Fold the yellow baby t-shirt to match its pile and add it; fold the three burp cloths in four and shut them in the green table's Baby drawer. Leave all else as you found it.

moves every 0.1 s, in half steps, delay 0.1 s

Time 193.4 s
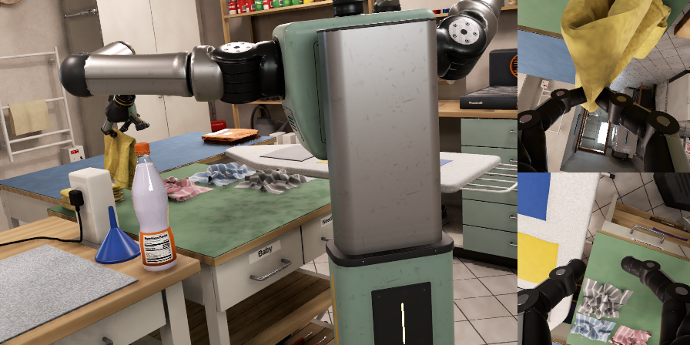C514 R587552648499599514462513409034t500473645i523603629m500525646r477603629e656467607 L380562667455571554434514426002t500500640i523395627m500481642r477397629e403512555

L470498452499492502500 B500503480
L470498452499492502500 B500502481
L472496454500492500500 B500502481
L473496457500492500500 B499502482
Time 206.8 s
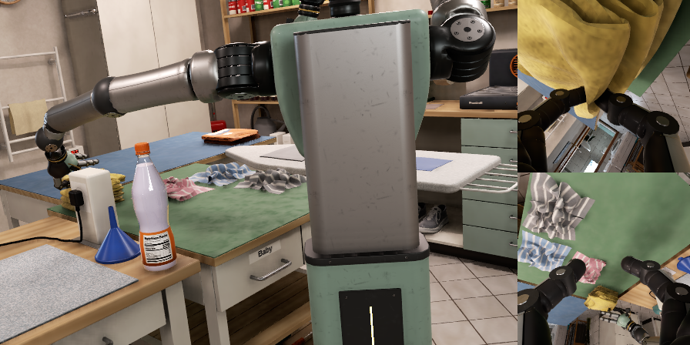C514 R525527656473596505488502401034t500473645i523603629m500525646r477603629e609458607 L335600678488574566444550434001t500500639i523395627m500481642r477397629e408527588

L504496495
L500498492
L497500489
L498500487
L498500487
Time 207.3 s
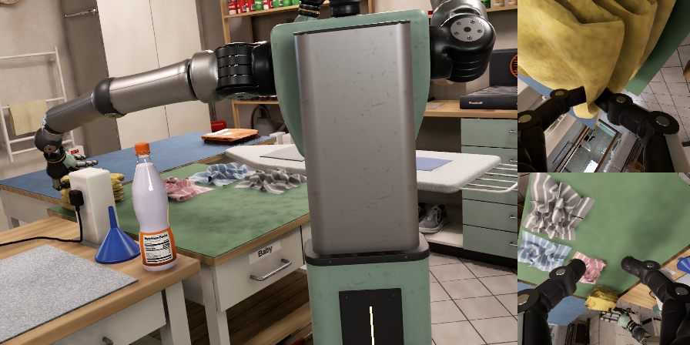C514 R525527656473596505488502401034t500473645i523603629m500525646r477603629e609458607 L334600677488574566444550434001t500500639i523395627m500481642r477397629e409528588

L497500489
L499500489501500502500
hold
L502496492
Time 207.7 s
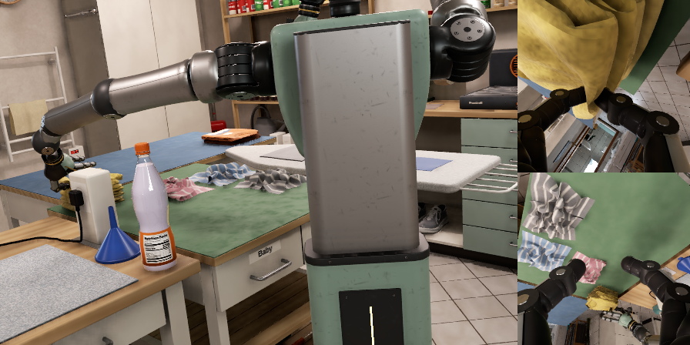C514 R525527656473596505488502401034t500473645i523603629m500525646r477603629e609458607 L333601675488574566444550434001t500500639i523395627m500480642r477397629e408528588

hold
hold
hold
Lt500508505m500499502
Lt500510504m500494502
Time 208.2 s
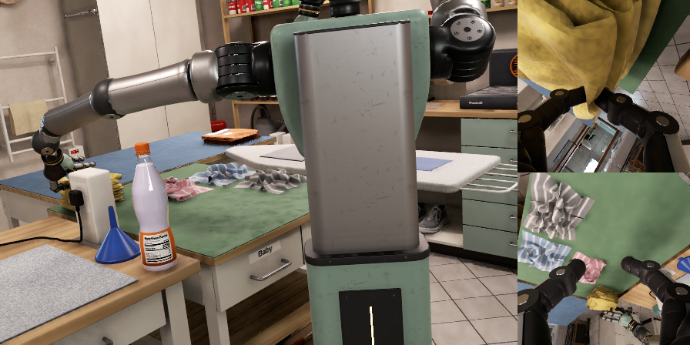C514 R525527656473596505488502401034t500473645i523603629m500525646r477603629e609458607 L333601675487574566444550434002t500500640i523395627m500480642r477397629e408528587

hold
Lt500508502m500494502
Lt500508501
Lt500508501m500497501
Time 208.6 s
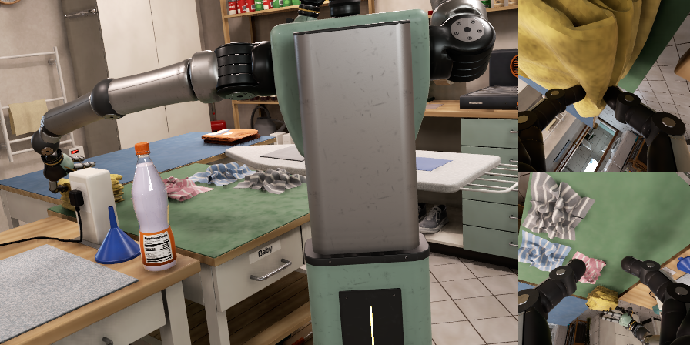C514 R525527656473596505488502401034t500473645i523603629m500525646r477603629e609458607 L332601675487574566444550434017t500509643i523395627m500474645r477397629e408528587

Lt500508501m500497501
Lt500508501m500497501
Lt500509501
Lt500509501
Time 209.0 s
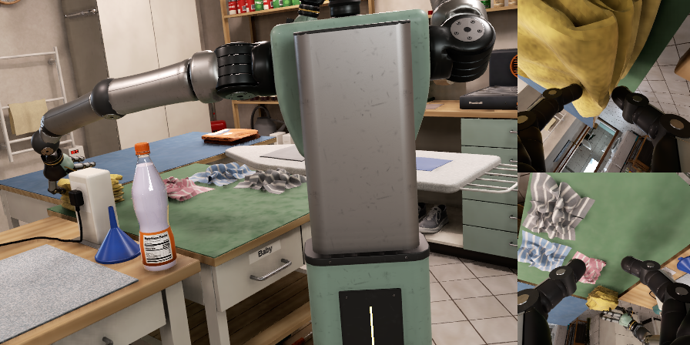C514 R525527656473596505488502401034t500473645i523603629m500525646r477603629e609458607 L332601675487574567444550434029t500518644i523395627m500471646r477397629e408528587

Lt500509500
Lt500509500
Lt500508500
Lt500506500
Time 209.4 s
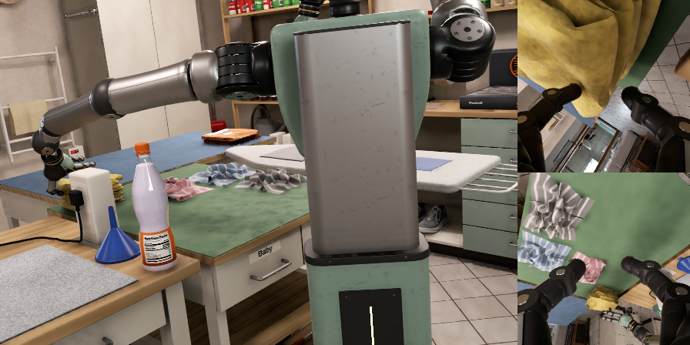C514 R525527656473596505488502401034t500473645i523603629m500525646r477603629e609458607 L332601675487574567444550434041t500529645i523395627m500471646r477397629e408528587

hold
hold
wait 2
L502480492498500501500
L501460488494500505500
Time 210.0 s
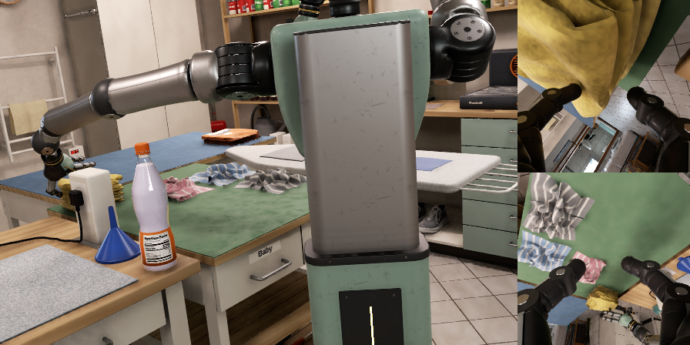C514 R525527656473596505488502401034t500473645i523603629m500525646r477603629e609458607 L333600675487574566444550434044t500532645i523395627m500471646r477397629e408527587

L505442483491500508500
L511432482491500510500
L526432489488500513500
L540434497483500516500
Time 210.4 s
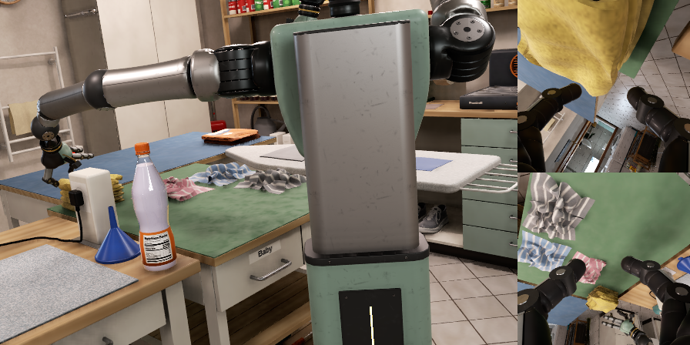C514 R525527656473596505488502401034t500473645i523603629m500525646r477603629e609458607 L333588672482577561441542431044t500532645i523395626m500471646r477397629e405520578

L551438504482500518500
L558442508482500518500
L563448506483500516500
L562454501485500516500
